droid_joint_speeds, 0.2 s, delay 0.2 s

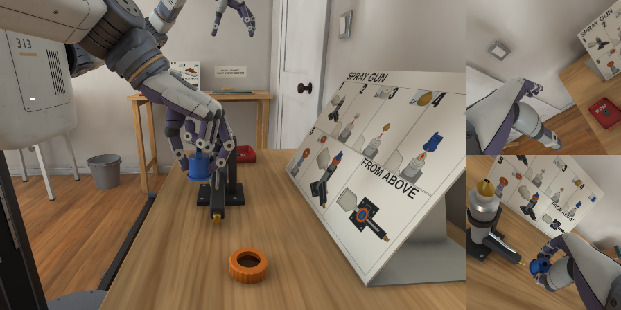R joints 111 63 -108 135 61 -73 78, 465 -210 137, 0 0 -100, 100 1 0, 25, tips 15 26 124, 24 65 125, 7 66 125, -9 41 57, -21 40 52. L joints 115 60 -75 98 85 -95 37, 537 321 378, 0 0 -100, -100 0 0, 96, tips 15 12 123, 21 -106 124, 4 -106 125, -13 -107 122, -28 -104 102. Torso joints 587. Camera 505 -605 276, 3 95 -31, 100 -3 -1

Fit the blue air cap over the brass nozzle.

[0.18, -0.57, 0.32, -0.30, 0.44, -0.24, 0.12, 0.90, 0.000, 0.000, 0.000, 0.000, 0.000, 0.000, 0.000, 0.000, 0.000, -0.001, 0.006, -0.003, -0.002, 0.006, -0.005, 0.00, 0.00, 0.00, 0.00, 0.00, 0.00, 0.00, 0.00, 0.000, 0.000, 0.000, 0.000, 0.000, 0.000, 0.000, 0.000, 0.000, 0.000, 0.000, 0.000, 0.000, 0.000, 0.000, 0.000]
